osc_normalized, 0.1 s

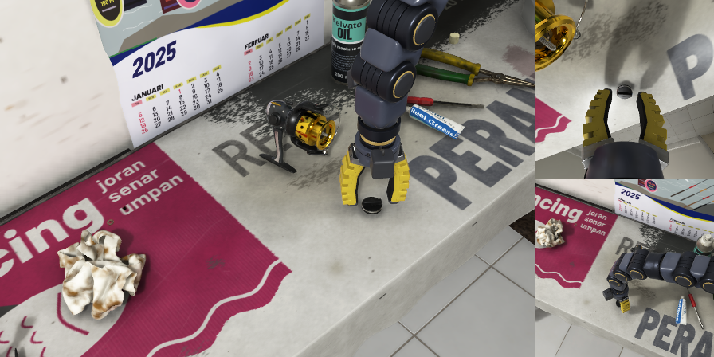R 506 208 31, -1 0 -100, -93 38 1, 37. Camera 785 619 564, -23 -66 -72, -92 39 -6

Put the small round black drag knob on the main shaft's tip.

[0.003, 0.000, -0.010, 0.000, 0.000, 0.000, 0.21]
